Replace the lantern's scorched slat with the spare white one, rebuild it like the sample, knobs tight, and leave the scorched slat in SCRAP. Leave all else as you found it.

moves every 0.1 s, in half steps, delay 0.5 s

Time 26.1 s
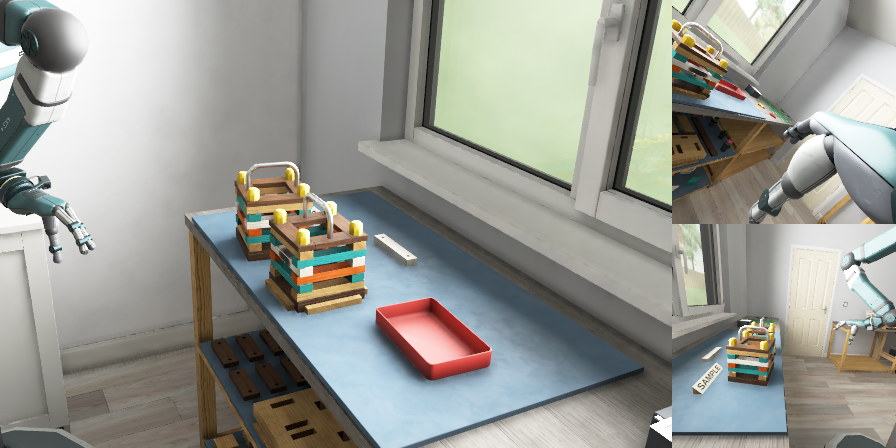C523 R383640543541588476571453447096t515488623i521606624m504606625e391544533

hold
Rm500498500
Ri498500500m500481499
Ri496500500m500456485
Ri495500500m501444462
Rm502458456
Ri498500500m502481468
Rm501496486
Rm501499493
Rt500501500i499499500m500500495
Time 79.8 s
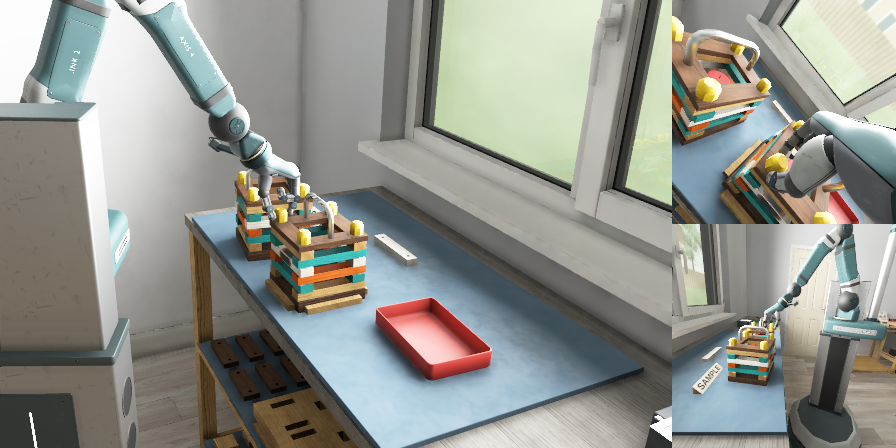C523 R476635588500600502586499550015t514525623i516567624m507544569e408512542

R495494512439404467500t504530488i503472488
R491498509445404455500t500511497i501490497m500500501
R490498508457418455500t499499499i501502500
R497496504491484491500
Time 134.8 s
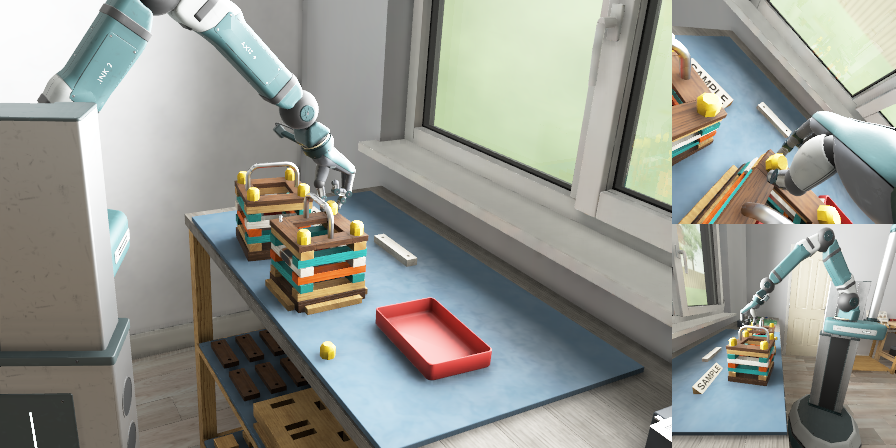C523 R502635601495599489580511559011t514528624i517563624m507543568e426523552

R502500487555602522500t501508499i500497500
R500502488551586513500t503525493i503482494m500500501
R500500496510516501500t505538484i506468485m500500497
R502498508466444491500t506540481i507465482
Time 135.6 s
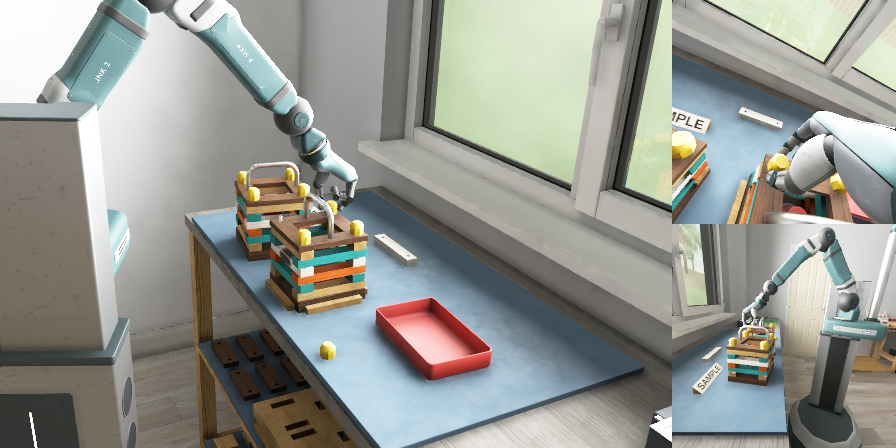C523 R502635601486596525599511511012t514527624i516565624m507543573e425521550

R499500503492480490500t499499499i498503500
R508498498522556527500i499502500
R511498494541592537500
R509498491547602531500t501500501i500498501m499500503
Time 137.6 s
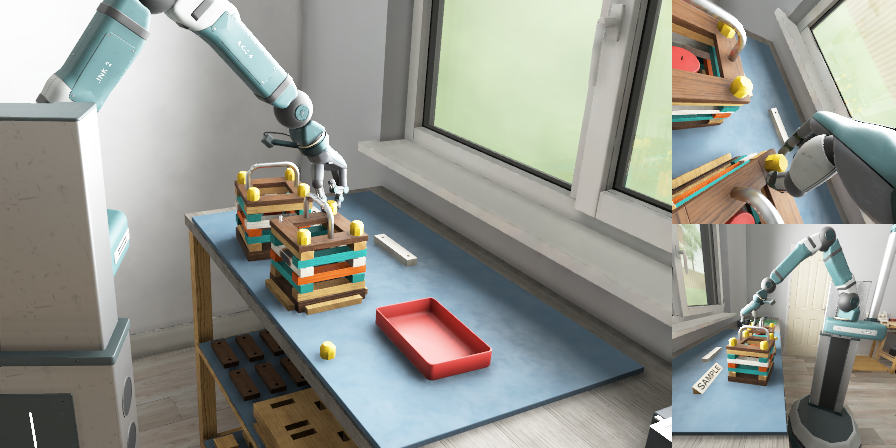C523 R502635601503598482570511570015t515525624i516566624m506543571e426523553

R501498513446406481500t506541481i507463480m500500497
R496498514449398473500t504532487i505471487m500500498
R492500511453396464500t501511497i501490497m500500501
R490500508459404459500t500499500i500502500
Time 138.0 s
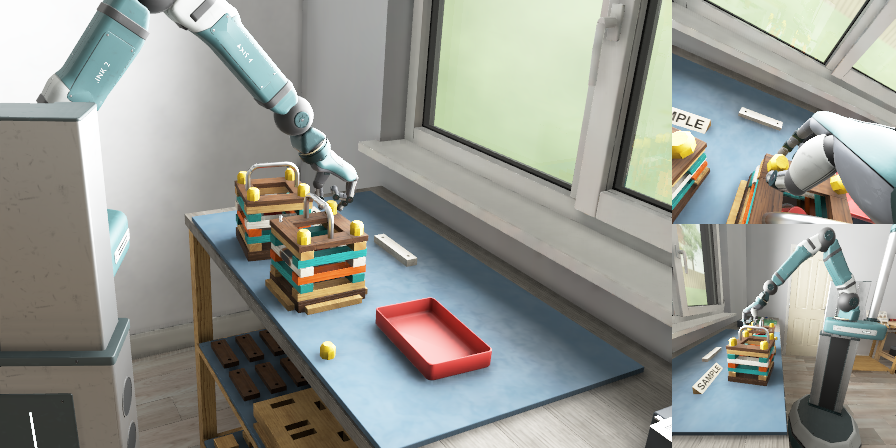C523 R502635601486596525599511511012t514527624i516565625m506543573e425521550

R491500505475440471500t499498500i499503500
R496500502
hold
R501500502500500500500
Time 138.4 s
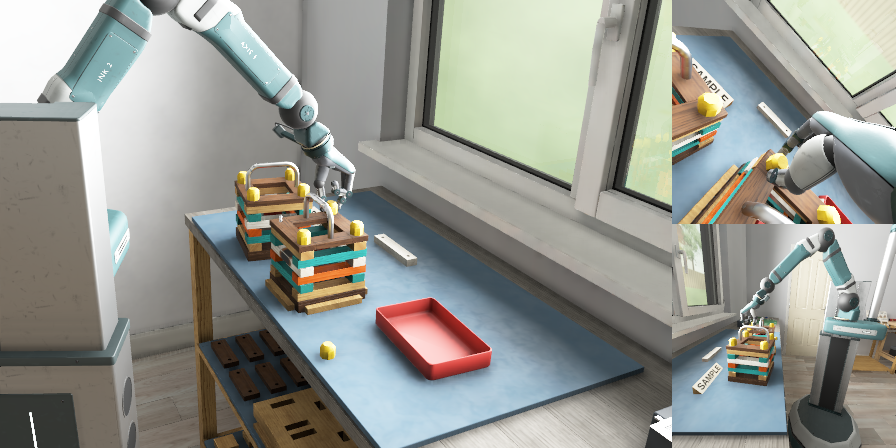C523 R502635601495599489580511559010t515528624i516563624m506544569e426523552

Rt500500499
Rt500501499
hold
hold
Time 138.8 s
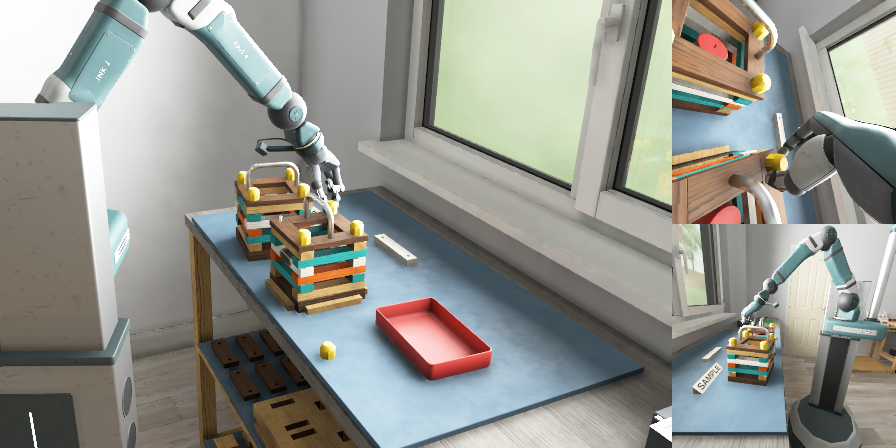C523 R502635601524594474549512587015t515525625i516566625m507543571e424522553

hold
R505498497516540521500
R511498494533582539500
R511498492543600540500
R508500489549602530500t501499501i500497501m500500503
R502500487555602522500t501506499i500496499
R499502487551586513500t503523494i503481494m499500500
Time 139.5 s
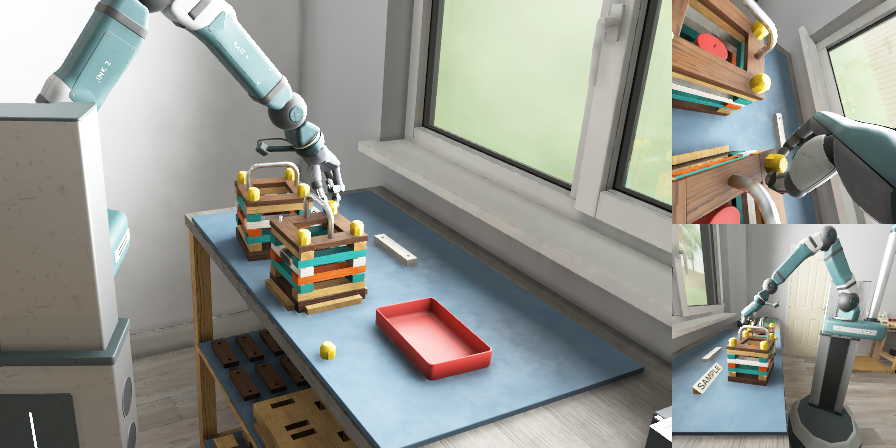C523 R502635601524594474549512587016t515524624i516566624m507543571e424522553

R500500496510516501500t504537485i506468484m500500497
R502498508466444491500t504539482i506465481
R501498513447406483500t504539482i507463480m500500497
R497498511449398473500t503530488i505472487
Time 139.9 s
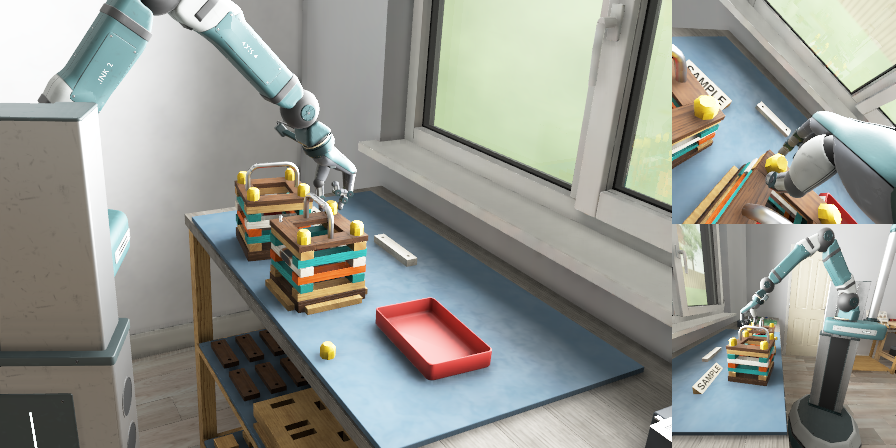C523 R502635601487599501590511541016t515524624i516566625m507543572e426522551

R491498509455396463500t501511497i501490497m500500501
R490500508463412461500t500499499i500502500
R499498503493482492500i499502500
R508498498523556526500t499500500i500502500
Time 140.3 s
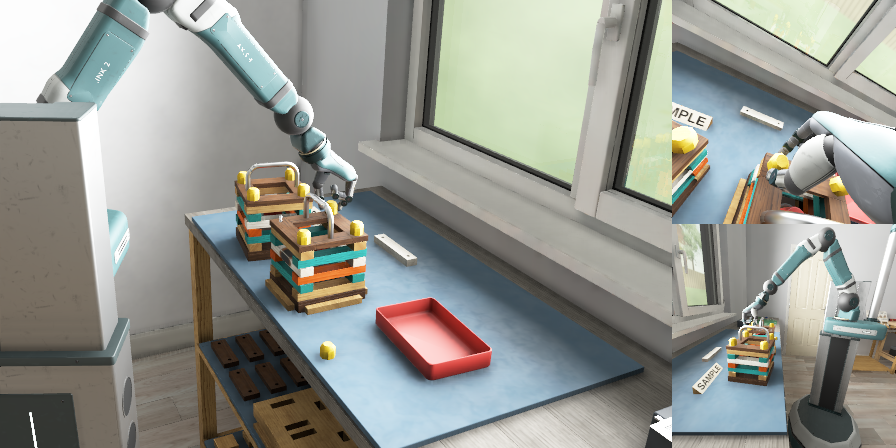C523 R502635601485598512595511528010t516528624i516563624m506543571e426522551

R512498493541592537500
R509500491547600531500t499506500i500497500m500500503
R502500487554600523500t501523494i502482495m500500501
R499502487551586513500t504537485i505469486m500500497
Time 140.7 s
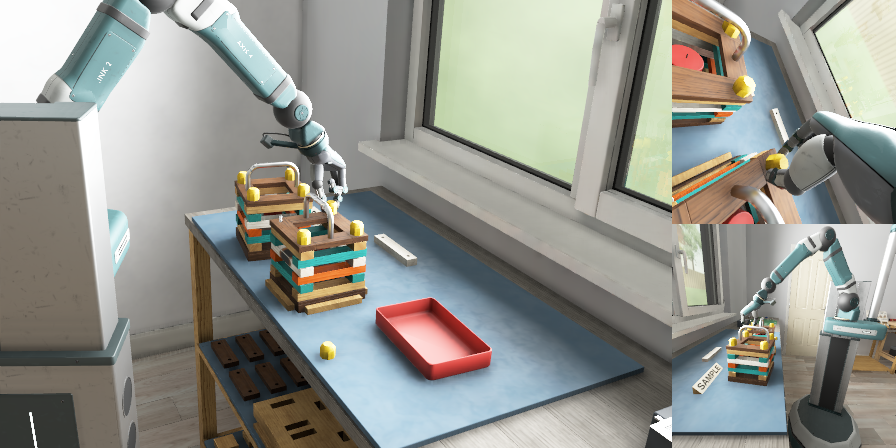C523 R502635601515596476558511581012t517527624i516564624m506543571e425522553

R501500497510518501500t506540481i506465482m500500497
R502498508466444491500t507540481i507463481m500500497
R501498513446406481500m500500497
R496498514449398473500t505531487i504471487m500500498
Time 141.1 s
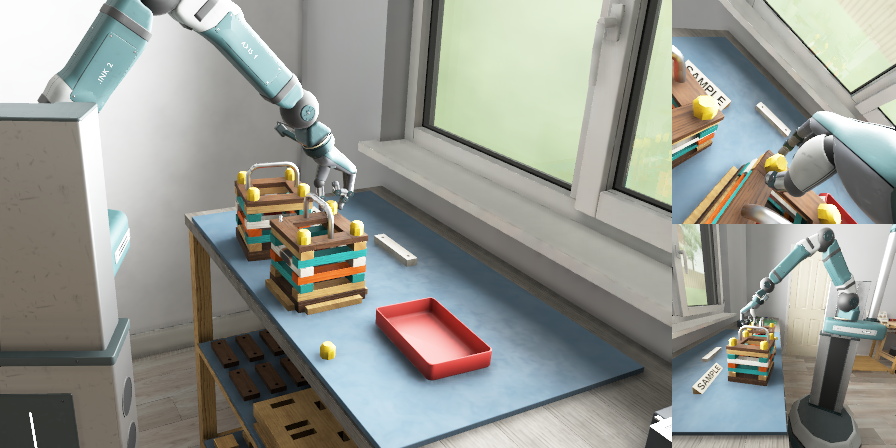C523 R502635601487599501590511541015t515525624i516566624m507543572e426522551

R491500509453398464500t501512497i501490497m500500501
R490500508463412461500t499500499i500502500
R497500504491480491500t499498499i500504500
R508498498522556527500
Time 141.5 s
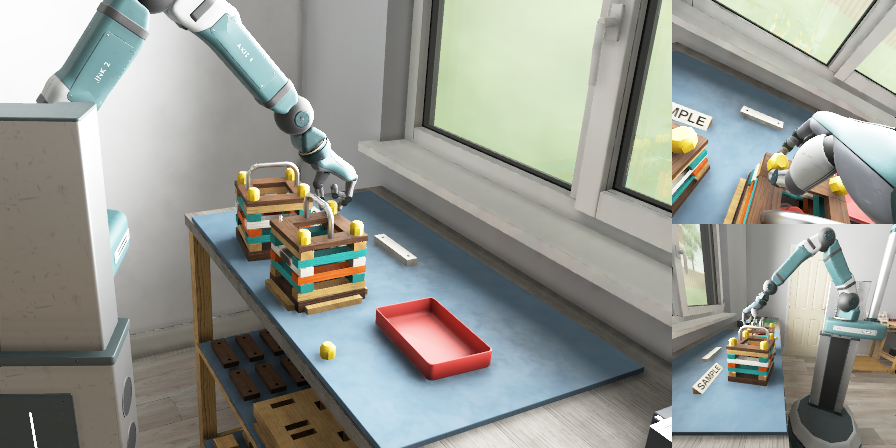C523 R502635601485598512595511528010t513529624i517564624m507543570e426522551

R512498493541594537500
R508500489547602531500t502499501i499498501m500500505
R502500487554602523500t502503500i499499500
R500502488551586513500t503516497i501488497m500500502
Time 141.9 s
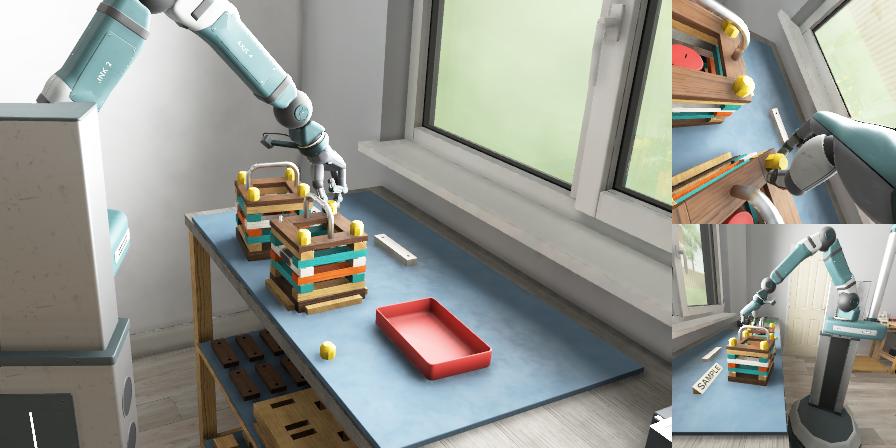C523 R502635601515596476558511581012t514527624i516564624m507543569e425522553

R500500496510516501500t504532489i504473489m500500497
R501498506466444491500t505541481i506464482
R501498513446406481500t505539482m500500497
R496498514449398473500t503531488i505472488
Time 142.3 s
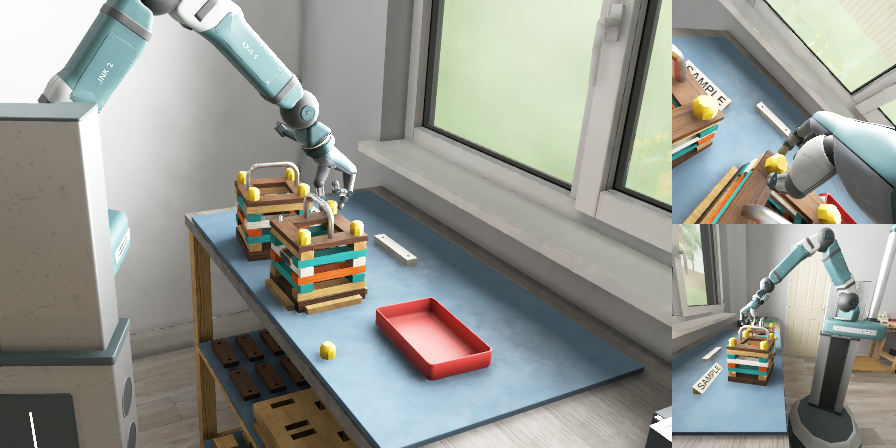C523 R502635601487599501590511541016t513524624i516567625m507543571e426522551

R492500511453398464500t501511497i501491497m500500501
R490500508463412461500t500499500i498502500
R499500503492480490500i498503500
R508498498522556527500
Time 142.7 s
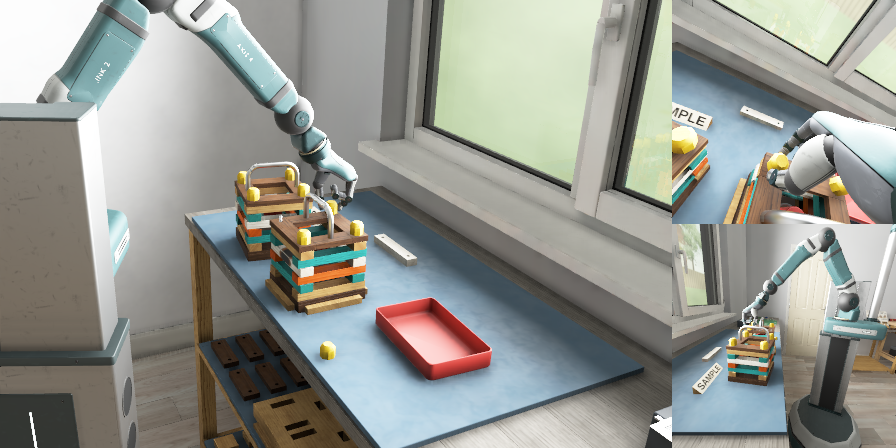C523 R502635601485598512596511527010t515528624i515564624m507543571e426522551

R511498494541592537500
R509500491547600531500t500501500i500498501m499500503
R502500487555602522500t501509499i501497500
R499502487551588513500t503525493i503482494m500501500
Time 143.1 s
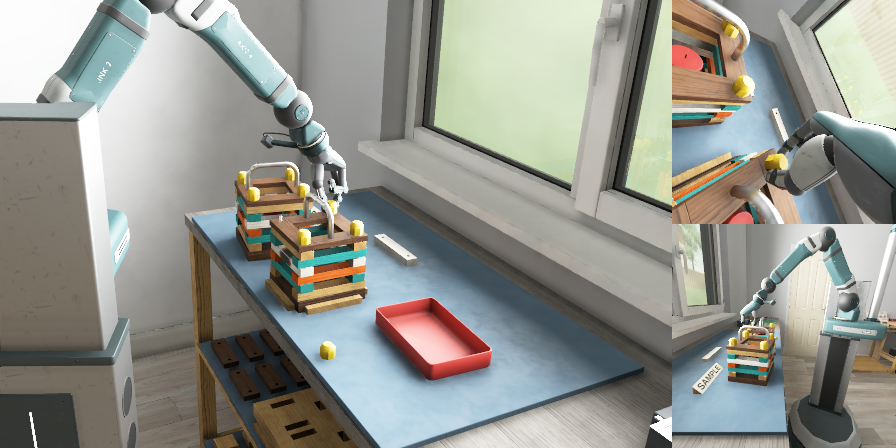C523 R502635601515596476558511581012t516527624i516564624m507543571e425522553

R500500496510518501500t505538484i506468485m500500497
R502498508466442491500t506540480i506464481
R501498513446406481500t506541480i507463480m500500497
R498498513447398474500t503532487i505471487m500500498
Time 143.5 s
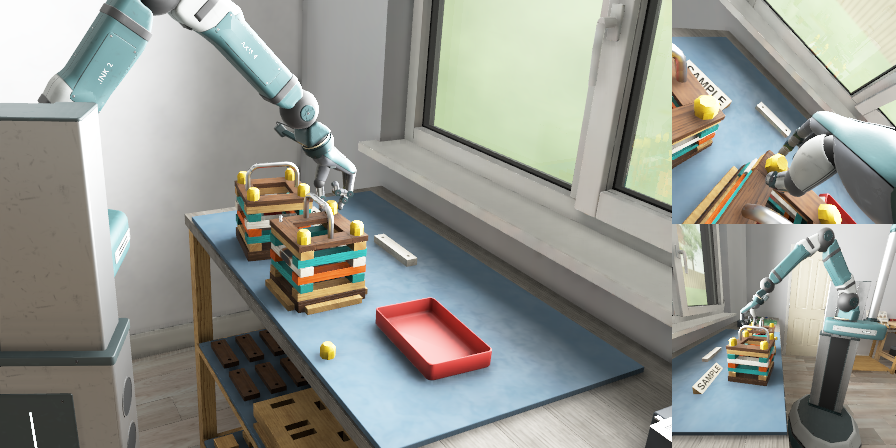C523 R502635601487599501590511541015t514525624i515566625m507543572e426522552

R492500511453398464500t501511497i501490497m500500501
R491500509463410461500t500499500i499502500
R499500503491480491500t499498500i498504500
R508498498522556527500t499499499i499503500
